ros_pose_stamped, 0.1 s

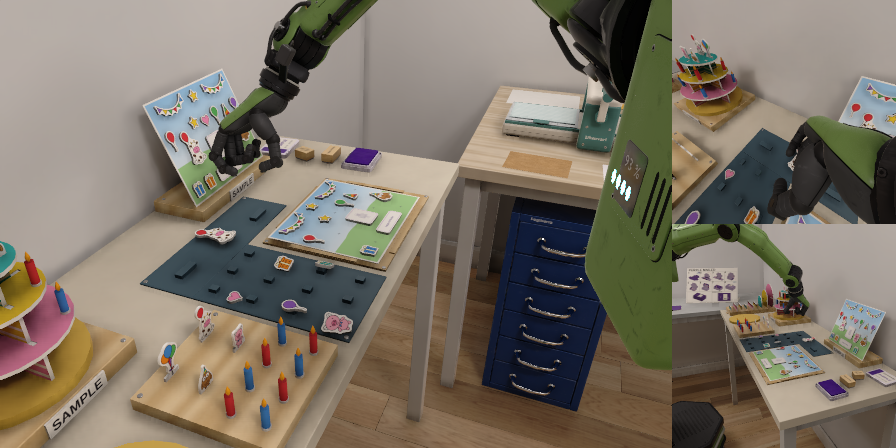R 477 -484 140, -13 45 -88, 97 -10 -20, 22, tips 17 21 107, 17 72 108, 6 44 75, -10 40 66. Base. Camera 286 301 522, 6 -86 -51, -100 -7 -1
pose: {position: {x: 0.4774, y: -0.4839, z: 0.1398}, orientation: {x: -0.736, y: -0.633, z: -0.097, w: 0.220}}
gripper: {position: 0.0219}
thumb: {thumb_x: 0.0172, thumb_y: 0.0211, thumb_z: 0.1067}
index: {index_x: 0.0168, index_y: 0.0723, index_z: 0.1081}
middle: {middle_x: 0.0065, middle_y: 0.0438, middle_z: 0.0746}
ring: {ring_x: -0.0096, ring_y: 0.0398, ring_z: 0.0659}
base: {forward: 0.0000, left: 0.0000, turn_left: 0.000}

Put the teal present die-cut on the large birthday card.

pose: {position: {x: 0.4402, y: -0.4723, z: 0.1030}, orientation: {x: -0.734, y: -0.626, z: -0.142, w: 0.222}}
gripper: {position: 0.0222}
thumb: {thumb_x: 0.0172, thumb_y: 0.0209, thumb_z: 0.1067}
index: {index_x: 0.0169, index_y: 0.0724, index_z: 0.1081}
middle: {middle_x: 0.0065, middle_y: 0.0438, middle_z: 0.0742}
ring: {ring_x: -0.0096, ring_y: 0.0398, ring_z: 0.0660}
